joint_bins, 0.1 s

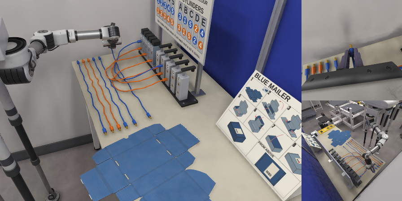R joints -79 82 92 81 143 88 -92, 706 527 77, 2 71 -70, 100 -3 0, 14. Torso joints 649. Base. Camera 447 -968 847, 26 73 -63, 94 -33 0

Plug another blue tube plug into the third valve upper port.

124 132 124 135 122 124 139 1 128 128 128 128
